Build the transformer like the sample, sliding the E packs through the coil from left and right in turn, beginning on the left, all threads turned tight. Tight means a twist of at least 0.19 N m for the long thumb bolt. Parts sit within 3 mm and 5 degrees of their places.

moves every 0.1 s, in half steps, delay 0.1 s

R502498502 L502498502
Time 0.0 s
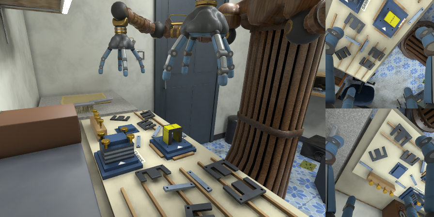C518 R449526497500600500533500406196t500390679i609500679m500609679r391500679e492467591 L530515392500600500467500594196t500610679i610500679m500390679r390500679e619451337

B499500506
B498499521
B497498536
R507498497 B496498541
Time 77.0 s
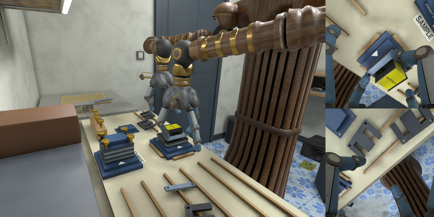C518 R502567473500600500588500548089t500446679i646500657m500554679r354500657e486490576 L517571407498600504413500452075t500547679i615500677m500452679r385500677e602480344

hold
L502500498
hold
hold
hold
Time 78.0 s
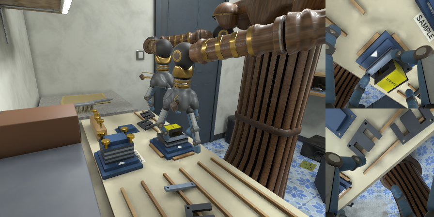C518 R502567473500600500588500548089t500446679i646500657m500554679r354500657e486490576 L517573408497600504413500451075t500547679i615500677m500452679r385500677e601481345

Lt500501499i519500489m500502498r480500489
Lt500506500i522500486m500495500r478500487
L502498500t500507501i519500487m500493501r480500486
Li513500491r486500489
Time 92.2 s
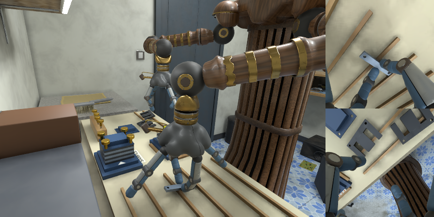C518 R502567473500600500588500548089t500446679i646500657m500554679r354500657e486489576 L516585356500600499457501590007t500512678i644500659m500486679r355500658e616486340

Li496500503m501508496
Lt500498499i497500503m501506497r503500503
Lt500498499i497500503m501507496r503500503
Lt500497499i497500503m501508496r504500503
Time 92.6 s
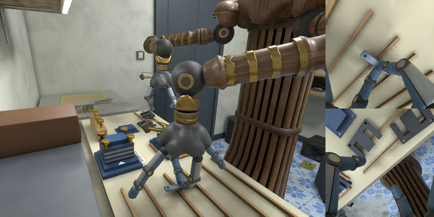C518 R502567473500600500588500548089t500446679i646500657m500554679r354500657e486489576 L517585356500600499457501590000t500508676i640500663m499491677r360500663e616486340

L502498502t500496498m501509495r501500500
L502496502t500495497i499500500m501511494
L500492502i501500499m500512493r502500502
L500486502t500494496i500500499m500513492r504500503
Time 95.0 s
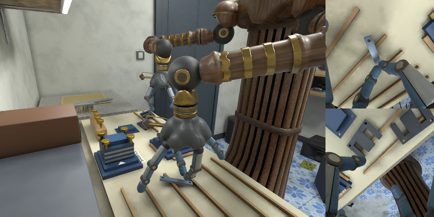C518 R502567473500600500588500548089t500446679i646500657m500554679r354500657e486489576 L520582361505600503466499594007t500514679i638500663m500488678r361500663e616486339

L515504487498562510500i507500494m500489501e520496494
L512506490497544507500i503500497e513500496
L507510495497526504500
L502514500500510502500
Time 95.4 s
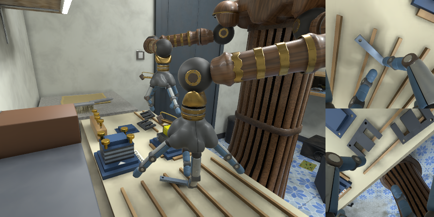C518 R502567473500600500588500548089t500446679i646500657m500554679r354500657e486489576 L522583358500600500499500600026t500523679i645500658m500477679r354500658e621485338

L500514500t500499500i501500500
L501506494m500501500
L502500490
L502498488
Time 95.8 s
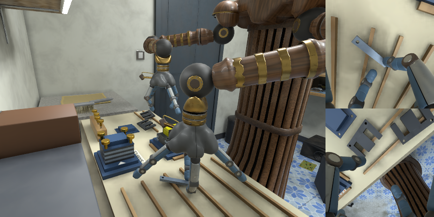C518 R502567473500600500588500548089t500446679i646500657m500554679r354500657e486489576 L522586357500600500501500600025t500522679i647500657m500478679r354500657e621487338

L500498488
L501500486
L500500488t500498500
L502498488
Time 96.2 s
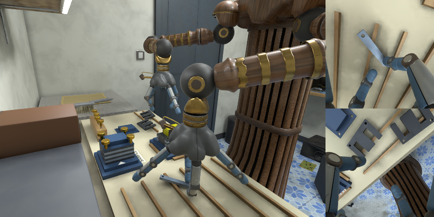C518 R502567473500600500588500548089t500446679i646500657m500554679r354500657e486489576 L522586354500600501501499600026t500524679i646500657m500478679r354500657e622487338

L502500490
L501500496t500498499
hold
hold
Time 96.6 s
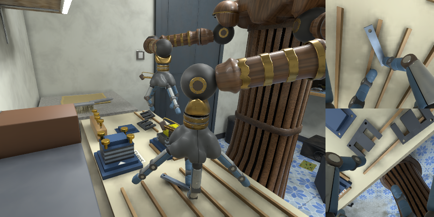C518 R502567473500600500588500548089t500446679i646500657m500554679r354500657e486489576 L522586353500600501501499600024t500521679i646500657m500478679r354500657e622487338

hold
R499488506 L499486504498510502500t500505500m500495500
R495480513 L499474506498524502500t500512500m500489500e496484499
R483484537 L496474509497552506500t500517500m500484500e494480499
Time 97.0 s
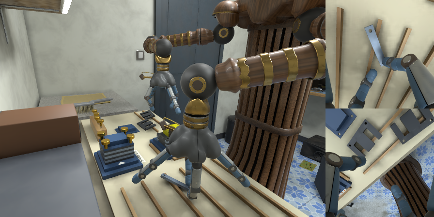C518 R501565474500600500588500548089t500446679i646500657m500554679r354500657e486488577 L521583353499600500510500600033t500527679i646500657m500474679r354500657e622485338

R470494561 L491482513497578507500t500518500m500482500e496486499
R464498572 L489486516495592507500t500517500m500481500e498488500
R464502569 L488486518491596506500t500515500m500483500e494488501
R477510546 L489486516488598508500t500510500e494488501
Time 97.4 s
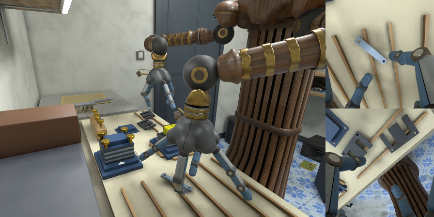C518 R495564486500600500588500548089t500446679i646500657m500554679r354500657e490487592 L519580355494600498562505578072t500546679i646500657m500455679r354500657e623481337

R490516522 L489488514488598508500e498488500
R497512506 L490488512487596506500e494486501
L490488512485594505500e494484501
L489486514485594505500e494482501
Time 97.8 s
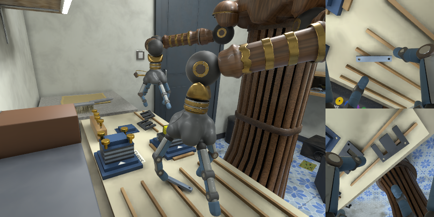C518 R492567490500600500588500548089t500446679i646500657m500554679r354500657e491487594 L516578358486599495599514505088t500554679i646500657m500447679r354500657e623477337

L491488515483586503500e494484501
R504498503 L494498511487562504500e489490502
L497512507493536503500e491506502
L500510502
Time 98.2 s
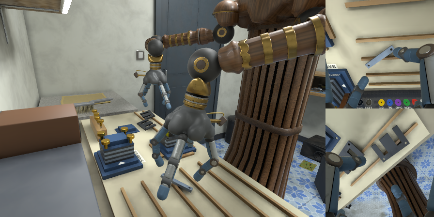C518 R493567491500600500588500548089t500446679i646500657m500554679r354500657e491488595 L514578360481598494589515456088t500554679i646500657m500447679r354500657e623475337

L502502500498502500500
hold
hold
hold
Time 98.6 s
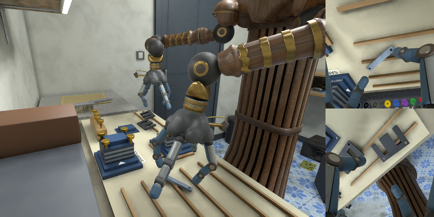C518 R492567490500600500588500548089t500446679i646500657m500554679r354500657e491487594 L514578360481598494588514455088t500554679i646500657m500447679r354500657e622475337

hold
L502510500502502502500
L502522498
L502526498
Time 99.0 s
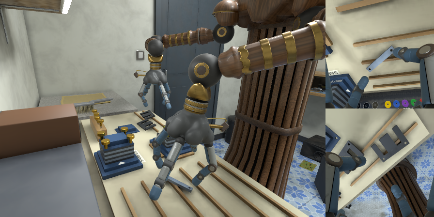C518 R492567491500600500588500548089t500446679i646500657m500554679r354500657e491487594 L514582360480598495588515454088t500554679i646500657m500447679r354500657e623477337

L500520502
L501512504
hold
hold
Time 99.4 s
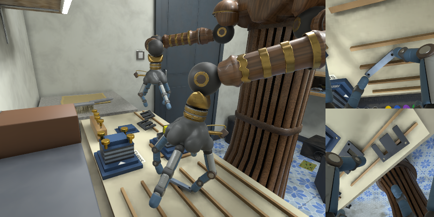C518 R492567491500600500588500548089t500446679i646500657m500554679r354500657e491487594 L514584360480598495588515454088t500554679i646500657m500447679r354500657e623479337

L502498500t500497500m500503500
Lt500492500m500508500
Lt500488500m500512500
Lt500492500m500508500
Lt500496499i499500501m500507498r502500502
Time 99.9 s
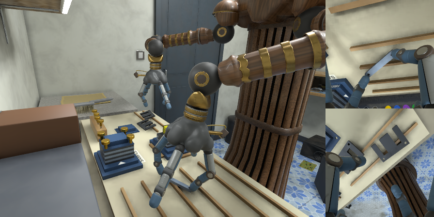C518 R492567491500600500588500548089t500446679i646500657m500554679r354500657e491487594 L514584360480598495588515454075t500546679i646500657m500452680r354500657e623479337

Lt500492497i495500504m500514495r507500506
Lt500488495i492500507m500520493
Li492500506r508500506
Li492500506r508500506
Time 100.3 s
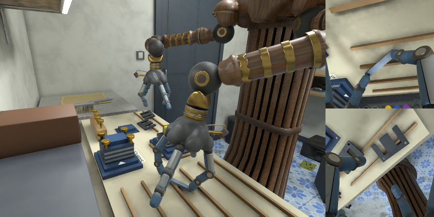C518 R492567491500600500588500548089t500446679i646500657m500554679r354500657e491487594 L514584360480598495588515454075t500546679i641500662m500452679r360500663e623479337

Li492500506r508500506
Li492500505r508500505
Li492500505r508500505
L502498500i492500505r508500505
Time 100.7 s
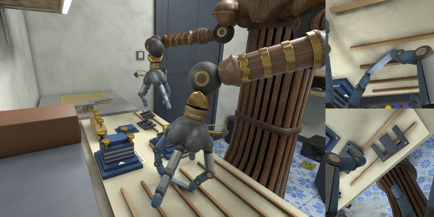C518 R492567491500600500588500548089t500446679i646500657m500554679r354500657e491487594 L514584360480598495588515454075t500546679i630500670m500452679r370500670e623479337

Li492500505r508500505
L502496500i492500504r508500504
L502492502
L502486502
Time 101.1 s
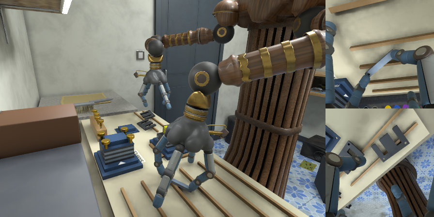C518 R492567490500600500588500548089t500446679i646500657m500554679r354500657e491487594 L514584360480598495588515454075t500546679i620500675m500452679r380500675e623479337

L502482502i496500501m500519493r504500501
L503474507
L507464518502496500500
L516454546506486499500e494476501
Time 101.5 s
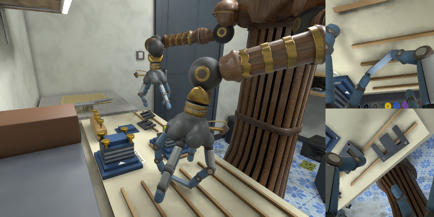C518 R492567490500600500588500548089t500446679i646500657m500554679r354500657e491487594 L514579361480598495588515455075t500546679i616500677m500452679r385500677e624476337

L523446574509474496500
L529440593509468496500
L530436599509468496500
L529436601511466494500e474474507
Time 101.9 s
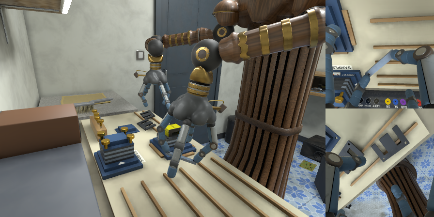C518 R492567491500600500588500548089t500446679i646500657m500554679r354500657e491487594 L519567377483598497595516474075t500546679i615500677m500452679r385500677e623470337

L525438603512464492500e466472510
L508446605512458492500e446484516
L487458611514452490500e417496527
L461474609514448489500e397504537
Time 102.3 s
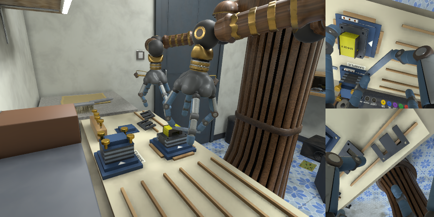C518 R493567491500600500588500548089t500446679i646500657m500554679r354500657e491487594 L521554403489599502599511510075t500546679i615500677m500452679r385500677e612465340

L442492601512446488500e389516546
L440518588510452488500e397532549
L448536569508460491500e416538545
Re499500496 L474554540505478497500e454544526
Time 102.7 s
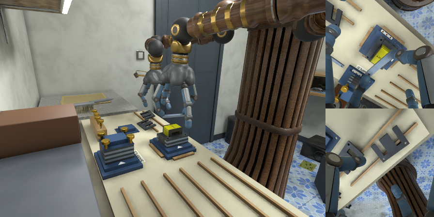C518 R492567491500600500588500548089t500446679i646500657m500554679r354500657e491487594 L510556421496600506590501543075t500546679i616500677m500452679r385500677e590470350

L496562511e484542511
L505554497502500502500
L505536497
L502518498
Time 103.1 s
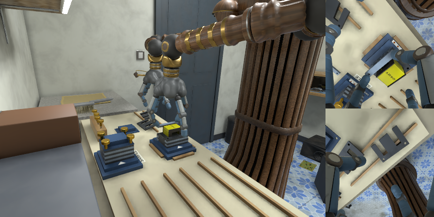C518 R492567491500600500588500548089t500446679i646500657m500554679r354500657e491487594 L508568424496600507587500549075t500546679i616500677m500452679r385500677e588477352

L502504500
hold
hold
R502498500
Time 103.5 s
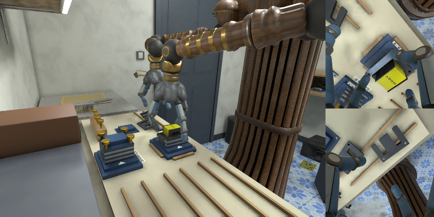C518 R492567491500600500588500548089t500446679i646500657m500554679r354500657e491487594 L508570424496600507587500549075t500546679i616500677m500452679r385500677e588478352

L502498498
hold
L502498498
L502498498
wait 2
L505504497
L505508493
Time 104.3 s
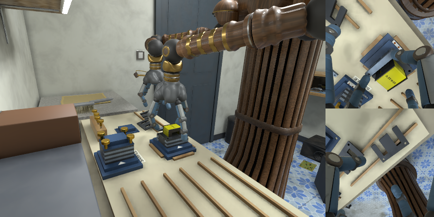C518 R492567491500600500588500548089t500446679i646500657m500554679r354500657e491487594 L508570423496600507587500549075t500546679i616500677m500452679r385500677e589478351

L506510491
L503508493t500488496r499500500
L503504496t500493497i508500497m500513495r492500497
Lt500501499i516500491m500503498r480500489
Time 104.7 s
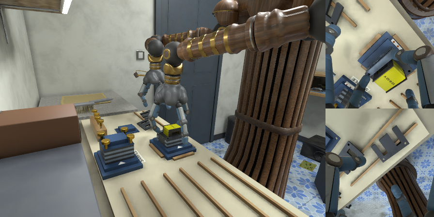C518 R492567491500600500588500548089t500446679i646500657m500554679r354500657e491487594 L508572422496600507587500549075t500547679i617500676m500452679r382500676e590479351

L504500501t500506500i522500487m500495500r478500487
Lt500507500m500493500r481500487
Li513500491r487500490
Lt500502500i510500492
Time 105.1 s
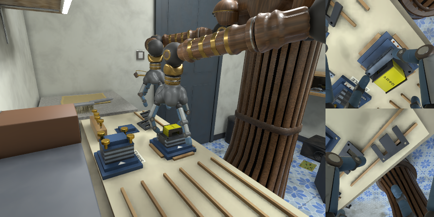C518 R492567491500600500588500548089t500446679i646500657m500554679r354500657e491487594 L509572422496600507587500549087t500554679i639500663m500447679r358500661e590480351

Lm500499500r496500496
hold
Li501500499
hold
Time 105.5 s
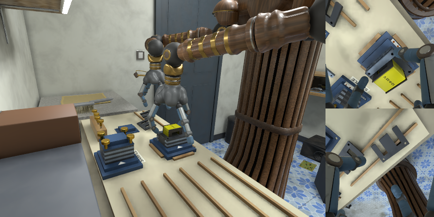C518 R492567491500600500588500548089t500446679i646500657m500554679r354500657e491487594 L509572422496600507587500549088t500554679i646500658m500446679r355500657e590480351

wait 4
L502498502
hold
hold
hold
R499502504500514500500 L504480499
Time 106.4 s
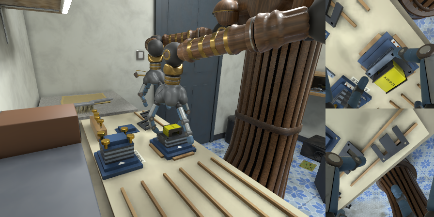C518 R492567491500600500588500548089t500446679i646500657m500554679r354500657e491487594 L509572422496600507587500549088t500554679i646500658m500446679r354500657e590480351

R495504507502534498500 L509462494
R487508514505560497500 L527452475
R482512519505580495500 L549452455498500500500e553468469
R479514523507592495500 L572468430498500498500e577468460
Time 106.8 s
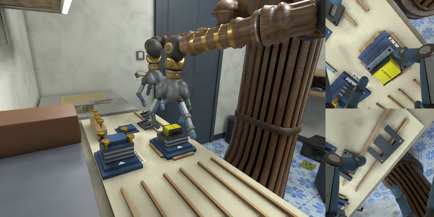C518 R490569493503600502599497516089t500446679i646500657m500554679r354500657e493491596 L512564418496600507587501549088t500554679i646500658m500446679r354500657e597474346

R479516523509596498500e506526503 L587488417496500497500e594478457
R480516521511596498500e504524501 L594500412496500497500e601488460
R477512522513594498500e504520499 L593498410495500495500e604484467
R477516522513592498500e505524497 L593500410e603484471
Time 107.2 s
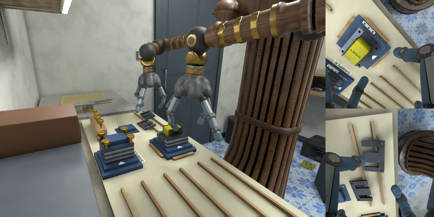C518 R485572498508600505584496445089t500446679i646500657m500554679r354500657e494496598 L531562400497600504587501549088t500554679i646500658m500446679r354500657e620469338

R480516521512586500500e505522497 L592502414494500497500e606484480
R487520516510562500500e503518496 L589504417494498497500e599486484
R494522511506534501500 L579508426497498495500e589492493
R499514506 L552520451e547502499
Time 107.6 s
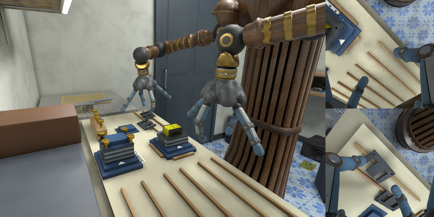C518 R481577502512599507542502409089t500446679i646500657m500554679r354500657e496500598 L551562381498600501587501549088t500554679i646500658m500446679r354500657e645466334

R500504502502502500500 L522530480498500498500
L505522497
L500508502
L502498502498500500500
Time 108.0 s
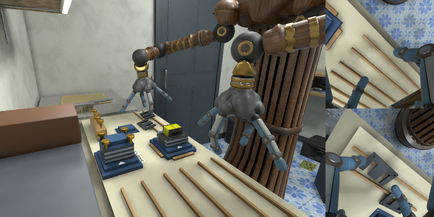C518 R481578502512599508539503408089t500446679i646500657m500554679r354500657e496500598 L556567377500600501587500549088t500554679i646500658m500446679r354500657e647468334

hold
hold
hold
R502512498498500500500
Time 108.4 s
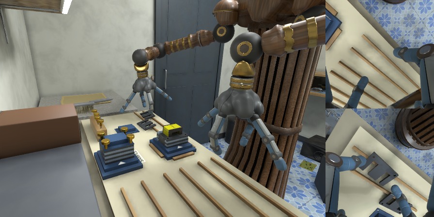C518 R481578502512599508539503408089t500446679i646500657m500554679r354500657e496500598 L556567377500600500587500549088t500554679i646500658m500446679r354500657e647468334

R502524498
R502528500 L500498502
R502522500
R502512500
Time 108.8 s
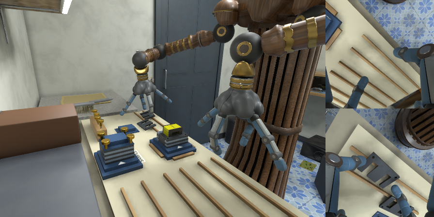C518 R481583502513599508539502408089t500446679i646500657m500554679r354500657e496504597 L556567377500600500587500549088t500554679i646500658m500446679r354500657e647468334

hold
hold
Rt500502500m500498500
Rt500508500m500492500
Rt500511500m500488500
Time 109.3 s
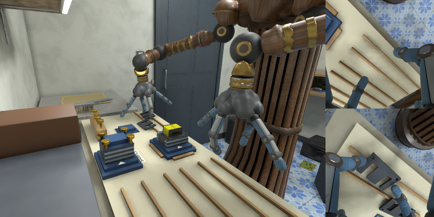C518 R481584501512599507539502408080t500451679i646500657m500550679r354500657e497504597 L556567377500600500587500549088t500554679i646500658m500446679r354500657e647468334

Rt500511500m500488500
Rt500504499i499500501m500492498r501500501
R502502502t500515493i494500505m500476490r504500503
Rt500525488i492500506m500462481r508500506
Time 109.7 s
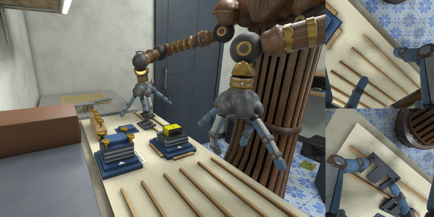C518 R481584501512599507539502408075t500453679i644500659m500548679r355500659e497504597 L556567377500600500587500549088t500554679i646500658m500446679r354500657e647468334

Rt500528487i492500506m500458479r508500506
Ri492500506m500459479r508500506
Ri492500506r508500506
Ri492500505r508500505
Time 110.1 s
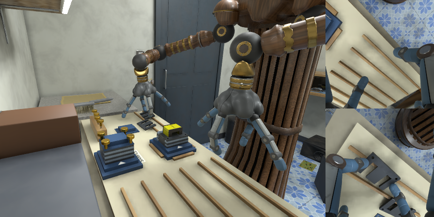C518 R481584501512599507539502408075t500453679i634500667m500548679r365500666e497504598 L556567377500600500587500549088t500554679i646500658m500446679r354500657e647468334

Ri492500505r508500505
Ri492500505r508500505
Ri492500505r508500505
Ri491500504r509500505
